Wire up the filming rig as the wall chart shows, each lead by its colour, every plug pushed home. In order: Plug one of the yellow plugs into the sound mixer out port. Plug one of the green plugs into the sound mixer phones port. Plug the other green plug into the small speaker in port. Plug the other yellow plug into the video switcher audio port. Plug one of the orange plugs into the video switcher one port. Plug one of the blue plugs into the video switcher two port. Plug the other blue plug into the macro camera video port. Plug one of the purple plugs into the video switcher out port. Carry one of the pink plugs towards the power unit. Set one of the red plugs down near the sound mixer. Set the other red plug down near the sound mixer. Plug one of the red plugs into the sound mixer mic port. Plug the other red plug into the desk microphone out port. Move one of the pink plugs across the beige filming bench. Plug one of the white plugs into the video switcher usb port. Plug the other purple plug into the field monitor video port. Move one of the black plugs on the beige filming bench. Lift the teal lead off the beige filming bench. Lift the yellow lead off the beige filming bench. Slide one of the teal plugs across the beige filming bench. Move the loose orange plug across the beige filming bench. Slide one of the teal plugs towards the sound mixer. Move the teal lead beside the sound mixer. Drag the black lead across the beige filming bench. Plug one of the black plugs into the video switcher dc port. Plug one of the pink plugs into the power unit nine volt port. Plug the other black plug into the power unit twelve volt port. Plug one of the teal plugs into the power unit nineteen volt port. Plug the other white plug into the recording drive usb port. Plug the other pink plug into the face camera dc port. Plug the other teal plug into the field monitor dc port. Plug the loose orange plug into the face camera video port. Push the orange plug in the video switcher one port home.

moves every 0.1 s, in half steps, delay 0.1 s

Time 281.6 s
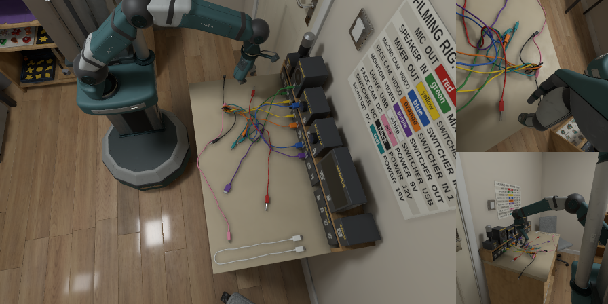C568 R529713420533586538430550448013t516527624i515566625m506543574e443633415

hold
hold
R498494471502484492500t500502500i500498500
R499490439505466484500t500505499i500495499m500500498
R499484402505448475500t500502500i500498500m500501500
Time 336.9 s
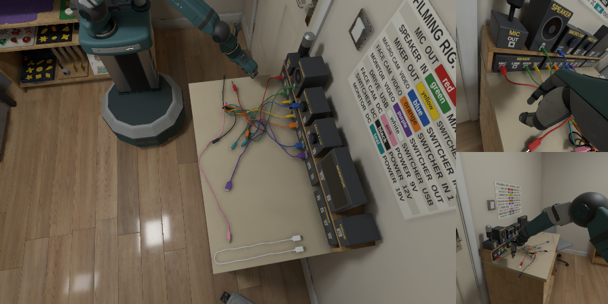C568 R532727437512598517580500440011t515529624i515565626m506543574e427635470

R459504506443428515500
R459510506441430514500
R459516506445436512500
R467518504456450509500
R476516502468466507500
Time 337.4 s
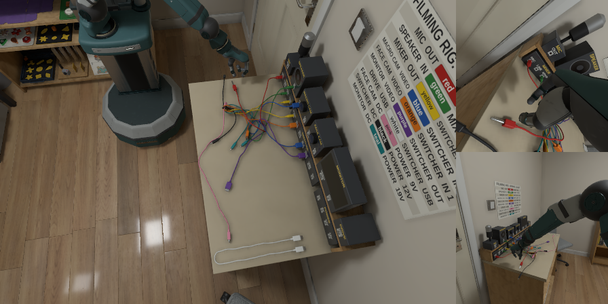C568 R521728436505595470600495501011t515528624i515565626m506543574e421629473

R488508500484482504500
hold
hold
R501516487506508501500
R502534476512516503500
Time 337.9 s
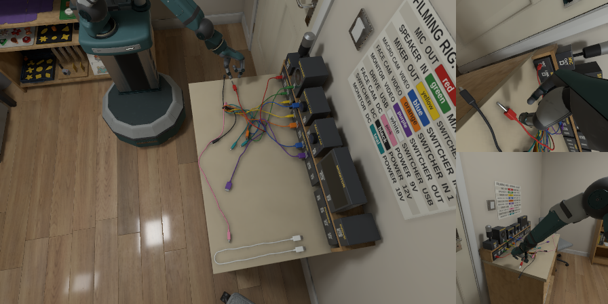C568 R518730436508590457598500518011t515528624i515565626m506543574e420628473

R504546473515520502500
R503548474513518501500
R499540481
R500530488503504499500
R500516496
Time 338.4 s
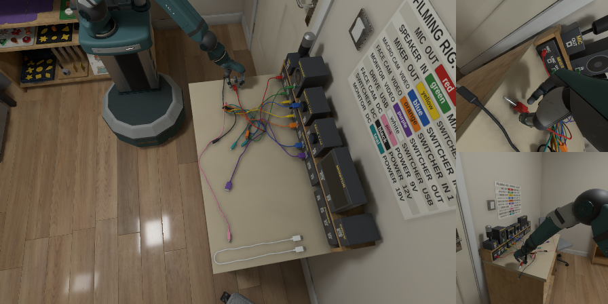C568 R518741430501594466600500505011t515528624i515565626m506543574e426634469

R501504498500500500500
hold
hold
Rt500505500i500495500
hold
Rt500505500i500494500
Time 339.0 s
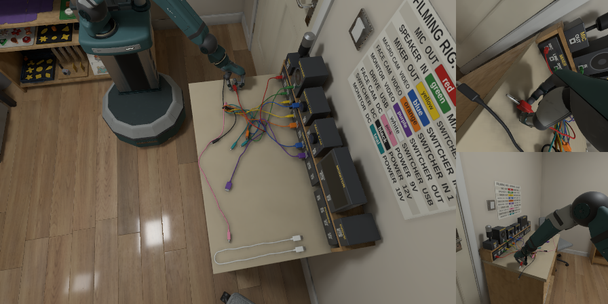C568 R519743429501594466600500504010t515529624i515564626m506543574e427635468

Rt500505500i501494500
Rt500500499i500497500
Rt501507498i502492497m500500499
Rt502515495i503485494m500500497
Rt502521492i503481491
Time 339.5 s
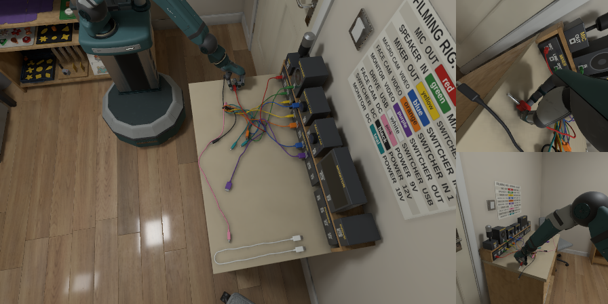C568 R519743429501594466600500504003t515533624i516559626m506543574e427635468

Rm500500497
Rt502521492i504481492m500500497
Rt502520493m500500497
Rm500500497
R497498501
